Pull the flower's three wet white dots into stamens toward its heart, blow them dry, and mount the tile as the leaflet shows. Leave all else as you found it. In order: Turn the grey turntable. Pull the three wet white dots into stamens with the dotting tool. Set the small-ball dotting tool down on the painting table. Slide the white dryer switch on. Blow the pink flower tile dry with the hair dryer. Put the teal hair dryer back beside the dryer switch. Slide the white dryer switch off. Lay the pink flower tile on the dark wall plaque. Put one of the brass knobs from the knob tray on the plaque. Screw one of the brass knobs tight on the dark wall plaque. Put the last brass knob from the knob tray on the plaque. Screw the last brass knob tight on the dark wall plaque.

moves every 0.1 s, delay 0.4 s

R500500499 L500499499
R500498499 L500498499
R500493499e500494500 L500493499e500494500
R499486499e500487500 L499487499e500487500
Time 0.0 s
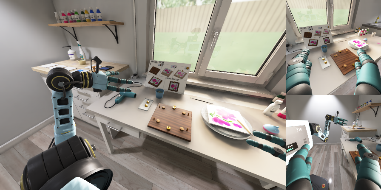C533 R576564273409507540540503592112t519434631i519566631m481566631r481434631e606598188 L478549352576529558560501420112t519566631i519434631m481434631r481566631e422606300 E542533

R499479499e500479500 L499479499e500479500
R499473499e500475501 L499472498e499473502
R500468499e501472502 L500467498e498469504
R500469499e501472502 L500468499e499470503
R500469499e501472501 L500470499e499471502
R499473498e500473500 L499473499e500474500
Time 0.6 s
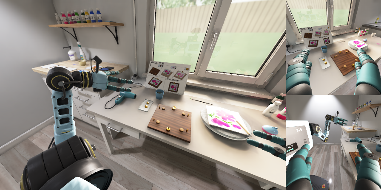C533 R573560274409507540540503591112t519434631i519566631m481566631r481434631e603594188 L474545353576529558560501420112t519566631i519434631m481434631r481566631e418601302 E542533

R499473498e500474500 L499473498e500474499
R500473498e500474500 L499473499e500474499
R500472499e500473501 L500472499e500473500
R500472499e500473501 L500472499e500473500
R499473499e500473500 L500473499e500473500
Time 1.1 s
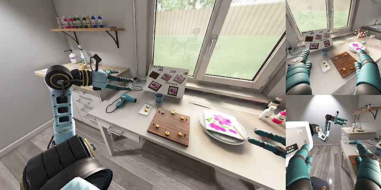C532 R573556275409507540541503591112t519434631i519566631m481566631r481434631e603591190 L475541354576529557560501420112t519566631i519434631m481434631r481566631e418597304 E542533

R499474499e500474500 L500474498e500474499
R500474499e500474500 L500474498e500474499
R500473499e500473500 L500473498e500474500
R500474499e500474500 L499473499e500474499
R500475499e499474500 L499474499e501475499
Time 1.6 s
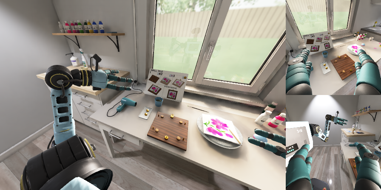C533 R574559274408507540540503592112t519434631i519566631m481566631r481434631e604594190 L474545353576529558560501420112t519566631i519434631m481434631r481566631e418601303 E542533

R499479499e498475498 L499478499e502478495
R499484498e498480498 L500484499e503484495
hold
hold
hold
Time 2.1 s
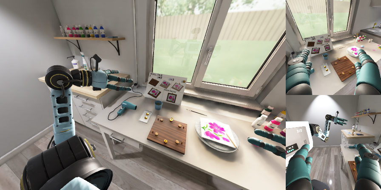C533 R574559275408507540540503592112t519434631i519566631m481566631r481434631e605594190 L475544354576529558560501420112t519566631i519434631m481434631r481566631e419600303 E542533

hold
R500499499 E490505
E465518
E431536
R500499499 E399553
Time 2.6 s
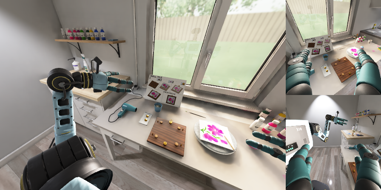C533 R574564276409507540540503591112t519434631i519566631m481566631r481434631e603598190 L475549355576529558560501420112t519566631i519434631m481434631r481566631e420605303 E542533

E379563
E376564
E393555
L500499498 E426538
hold
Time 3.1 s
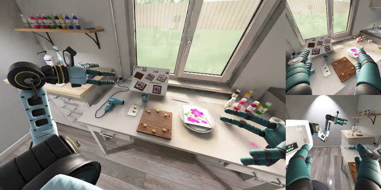C538 R563561286404507526526503597112t519434631i519566631m481566631r481434631e605595206 L453546350567529569572501430112t519566631i519434631m481434631r481566631e406603290 E530540

hold
hold
hold
hold
hold
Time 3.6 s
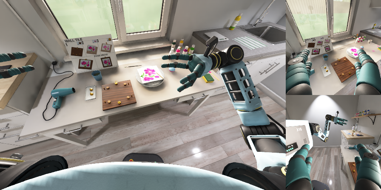C554 R528555315404507472472503596112t519434631i519566631m481566631r481434631e605588269 L401540312521529593597501477112t519566631i519434631m481434631r481566631e392596237 E501554

hold
B503499502
B510496506
B521491512
B531487518
B540484524
B547481529
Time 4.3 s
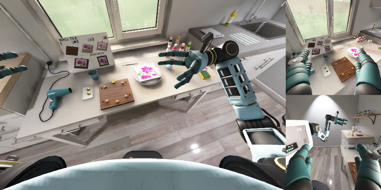C555 R524554317406507468468503595112t519434631i519566631m481566631r481434631e604588274 L398539309517529594598501482112t519566631i519434631m481434631r481566631e392596233 E500555

B554479532
B559477535
B563476537
B564476538
B563476538
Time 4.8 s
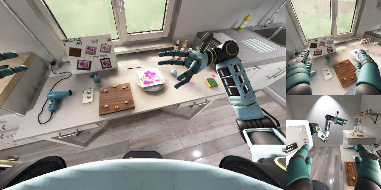C555 R524558323406507466466503594112t519434631i519566631m481566631r481434631e604592278 L398543312515529594599501484112t519566631i519434631m481434631r481566631e393600234 E500555

B561476536
B558477534
B552480531
B545483527
B537485522
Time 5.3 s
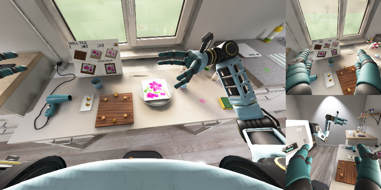C555 R524556325406507466466503594112t519434631i519566631m481566631r481434631e603590278 L398541314516529594599501483112t519566631i519434631m481434631r481566631e391598236 E500555

B528488517
B517493511
hold
hold
hold
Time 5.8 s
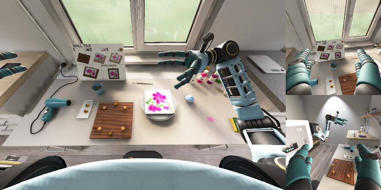C556 R521555319406507467467503595112t519434631i519566631m481566631r481434631e600588274 L394540311517529594598501482112t519566631i519434631m481434631r481566631e388596233 E500555

hold
hold
hold
hold
hold
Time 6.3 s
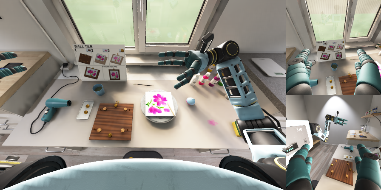C555 R525560314405507468468503595112t519434631i519566631m481566631r481434631e604594272 L398546306518529594598501481112t519566631i519434631m481434631r481566631e392602231 E500555

R499507500501504497500t500505500i500495500m500495500r500505500 L507497503500502495500t500495500i500505500m500505500r500495500
R499517503501508493500 L515496511499505490500
R499531507503515487500t500505500 L527493521498509483500t500495500i500505500m500505500r500495500
R500542509505520483500t500504500i500496500m500496500r500504500 L537490528496512476500t500495500i500505500m500505500r500495500
R503555509508525477500t500504500i500496500m500496500r500504500 L550487534493515468500t500495500i500505500m500505500r500495500
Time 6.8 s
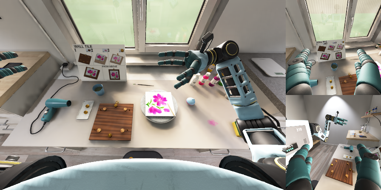C555 R525561315405507468468503595112t519434631i519566631m481566631r481434631e604594271 L398546307518529594598501481112t519566631i519434631m481434631r481566631e392602231 E500555

R506566508511528472500t500504500i500496500m500496500r500504500 L561486538488518461500t500496500i500505500m500505500r500496500
R510572504515530467500t500504500i500496500m500496500r500504500 L568488539482518457500t500496500i500504500m500504500r500496500
R513574499518528466500t500504500i500496500m500496500r500504500 L571491537477518455500t500496500i500504500m500504500r500496500
R518570495517525468500t500504500i500496500m500496500r500504500 L569495533472516455500t500496500i500504500m500504500r500496500
R521565494513523471500t500504500i500496500m500496500r500504500 L566498530467514456500t500496500i500504500m500504500r500496500
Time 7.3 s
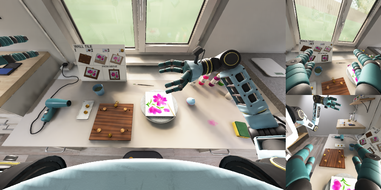C555 R524577319405529494494501600099t519443631i519558631m481558631r481442631e611593264 L412542317540526588590470468098t519557631i519443631m481443631r481557631e388598235 E500555

R527563496505523475500t500504500i500496500m500496500r500504500 L560502528463511458500t500496500i500504500m500504500r500496500
R531564498498525478500t500504500i500496500m500496500r500504500 L554506527460508460500t500496500i500504500m500504500r500496500
R530565494491528481500t500504500i500496500m500496500r500504500 L546510526458505462500t500496500i500504500m500504500r500496500
R524563487485531483500t500504500i500496500m500496500r500504500 L540512526457502464500t500495500i500504500m500504500r500496500
R513555478481533487500t500504500i500496500m500496500r500504500 L535515526456500465500t500495500i500504500m500504500r500496500
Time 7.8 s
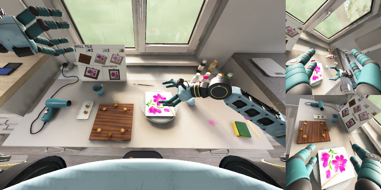C555 R531608320432564536526476593088t519449631i519552631m481552631r481448631e622582248 L442540332573519565544414475086t519551631i519448631m481448631r481552631e380584244 E500555

R502546472479534490500t500504500i500496500m500496500r500504500 L530517526455499465500t500495500i500504500m500504500r500496500
R492533470480531492500t500504500i500496500m500496500r500504500 L525519527455497465500t500495500i500504500m500504500r500496500
R487522471482526494500t500504500i500496500m500496500r500504500 L520520528455495466500t500495500i500504500m500504500r500496500
R488513478486519495500t500504500i500496500m500496500r500504500 L515522529455493466500t500495500i500505500m500505500r500495500
R492508485490512497500t500504500i500496500m500496500r500504500 L510523530456492466500t500495500i500505500m500505500r500495500
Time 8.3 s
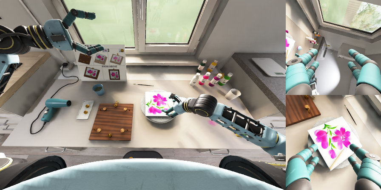C555 R541634316466584544556481580076t519455631i519547631m481547631r481453631e620588244 L460544343585512551493406533074t519544631i519454631m481454631r481547631e380575256 E500555

R497504492494507498500t500505500i500496500m500496500r500504500 L506525531456490465500t500495500i500505500m500505500r500495500
R499502496497503499500t500505500i500496500m500496500r500504500 L502526531457489465500t500495500i500505500m500505500r500495500
Rt500505500i500496500m500496500r500505500 L498527532458487464500t500495500i500505500m500505500r500495500
Rt500505500i500496500m500496500 L494528532459486463500t500495500i500505500m500505500r500495500
Rt500505500i500495500m500495500r500505500 L491530532460485462500t500495500i500505500m500505500r500495500
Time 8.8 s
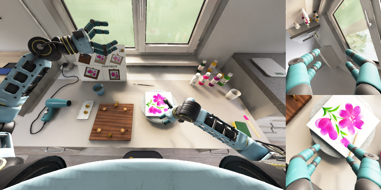C555 R538642306485593532578491563064t519461631i519542631m481542631r481458631e609603246 L467553356585502553453458577060t519536631i519460631m481460631r481540631e385579264 E500555

Rt500505500i500495500m500495500r500505500 L489532531462484461500t500495500i500505500m500505500r500495500
Rt500505500i500495500m500495500r500505500 L487533531463483460500t500495500i500505500m500505500r500495500
Rt500506500i500495500m500495500r500505500 L486534529465481459500t500495500i500505500m500505500r500495500
Rt500506500i500495500m500495500r500505500 L483536527466480459500t500494500i500505500m500505500r500495500
Rt500506500i500494500m500494500r500506500 L481539525468478459500t500495500i500506500m500505500r500495500
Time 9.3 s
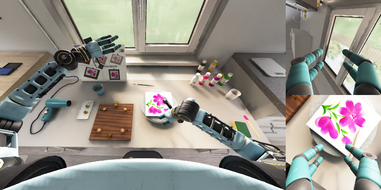C555 R537642306486594531579492561051t519469631i519536631m481536631r481464631e608604247 L465565370573497568437535569046t519529631i519467631m481467631r481534631e387580267 E500555

Rt500506500i500494500m500494500r500506500 L482542522469477458500t500494500i500506500m500506500r500494500
Rt500506500i500494500m500494500r500506500 L486544519470475458500t500494500i500506500m500506500r500494500e513502517
Rt500506500i500494500m500494500r500506500 L491546514471474458500t500494500i500506500m500506500r500494500
Rt500506500i500494500m500494500r500506500 L495548509472473458500t500494500i500506500m500506500r500494500
Rt500506500i500494500m500494500r500506500 L502551502472472458500t500494500i500506500m500506500r500494500
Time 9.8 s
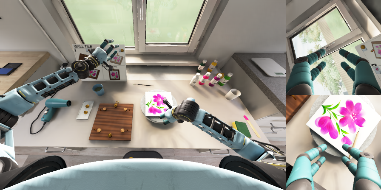C555 R537642306486594531579492561035t519478631i519529632m481529632r481472632e608604247 L459579383550498587464590523030t519521631i519474631m481474631r481527631e387572272 E500555

Rt500506500i500494500m500494500r500506500 L507552495472471458500i500506500m500506500r500494500e524522515
Ri500494500m500494500r500506500 L516554486472471460500i500506500m500506500r500494500e528523516
Ri500494500m500494500r500506500 L524555478471470461500i500506500m500506500r500494500
Ri500494500m500494500r500506500 L534555467470470464500i500503500m500503500r500497500
Rt500501499i500498499m500498499r500502499 L542552459468471466500t500497499i500505498m500505498r500495498
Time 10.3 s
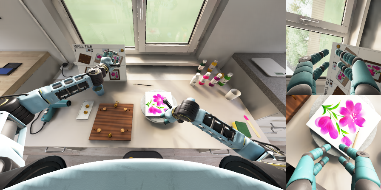C555 R537642306486594531579492561017t519487631i519520631m481520631r481480631e608604247 L455599388519515597523595481012t519511631i519483631m481482631r481518631e393577278 E500555

Rt500504498i500494497m500494497r500506497 L548547451468474470500t500500499i500502500m500502500r500497500e538525511
Rt500499500i500497500m500497500r500503500 L552540446468477473500t500501500r500498500e538522509
Rt500499501 L553532441469480477500e537520507
Rt500498501r500500501 L553525439469483480500e536519505
L551518439470486483500e534517503
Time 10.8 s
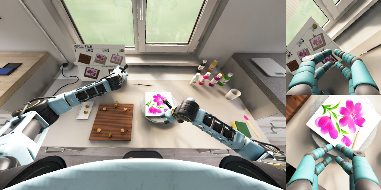C555 R537642306486594531579492561006t519491631i519513631m481513631r481487631e608604247 L466623377497551586577556470003t519509631i519490631m481489631r481511631e405588283 E500555

L547511442472489485500e531514502
L540505449476492488500
L532501458481495491500
L522499470486497494500
L514499480491498496500
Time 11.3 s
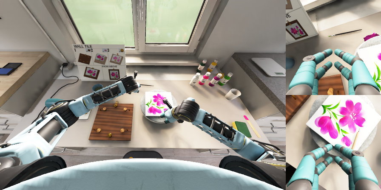C555 R537642306486594531579492561004t519490631i519510631m481510631r481490631e608604247 L487636353499583555596517477004t519510631i519490631m481490631r481510631e419596285 E500555

L507498489495499497500
hold
L501499498
hold
hold
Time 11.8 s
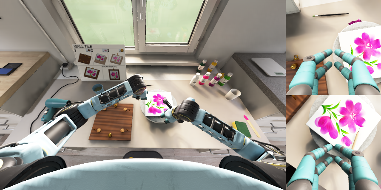C555 R537642306486594531579492561004t519490631i519510631m481510631r481490631e607604247 L498637338505593535598501482004t519510631i519490631m481490631r481510631e428600285 E500555

hold
hold
hold
R499499498 L499499498
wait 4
R500506496 L499500499
R501513493
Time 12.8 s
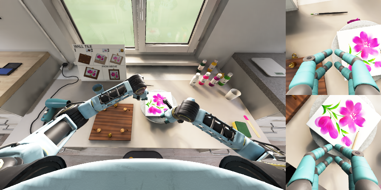C555 R537642306486594531579492561004t519490631i519510631m481510631r481490631e607604247 L499637337506594534598500482004t519510631i519490631m481490631r481510631e428600285 E500555

R502522488
R502528486 L500500499
R501529487 L500501499
R501527491
R500520496
R501514499
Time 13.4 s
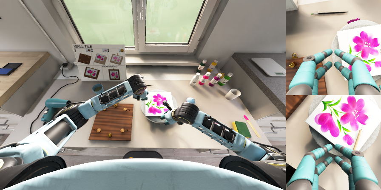C555 R538646304486594531579492561004t519490631i519510631m481510631r481490631e608604245 L498637337506594534598500482004t519510631i519490631m481490631r481510631e428600285 E500555

R504508500501499499500 L500501500
R509504501501498499500
R516503504501497498500t500498501 L500502500499500500500
R521503507500495498500e516482502
R528503511501494497500t500496502 L500501500
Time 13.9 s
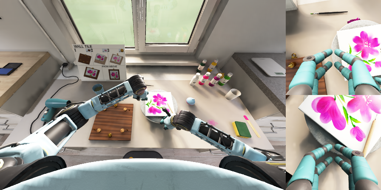C555 R538656301486594531579492561003t519491631i519510631m481510631r481490631e609604240 L499637337506594534598500482004t519510631i519490631m481490631r481510631e428601285 E500555

R532502515501492497500t500495502
R534502519501492497500
R533502523501491496500t500494503 L500501499
R530502527501491496500t500494503 L500501500
R528502530501492496500t500493503
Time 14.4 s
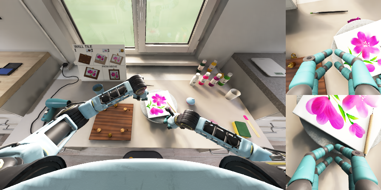C555 R544657303485594532575490565001t519493630i519510631m481510631r481490631e614598241 L499638338506594533598500482004t519510631i519490631m481490631r481510631e429601285 E500555

R524502533501492496500 L500500500
R521503534501492496500t500492503 L500500500
R516502534501492497500t500492504
R512502532501492497500t500491504 L500502500
R508502528501493497500t500490504 L500509499
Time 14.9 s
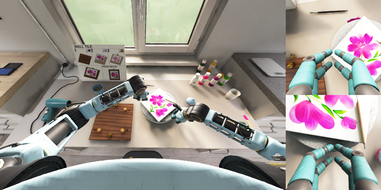C555 R557650315485594532565485575001t519493630i519510631m481510631r481490631e619583246 L498632339506594533599500483004t519510631i519490631m481490631r481510631e428594286 E500555

R505503524501494497500 L499518499
R502503517t500490504 L499526499
R500503511 L499530500
R499504505500499499500t500490504 L499529499
R499503501t500490503 L499526500e500504496
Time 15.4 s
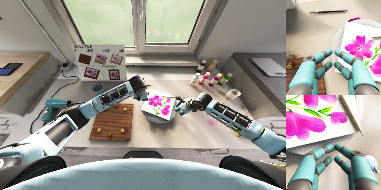C555 R564650328485594531556482581002t519492631i519510631m481510631r481490631e617585251 L498633339506594533599500483004t519510631i519490631m481490631r481510631e428595285 E500555

R499497499 L499519499
R499489499t500489503 L499513500
R498479500499499499500 L499507499
R499472501499497500500t500497501 L499504499
R501469505498491501500t500506498
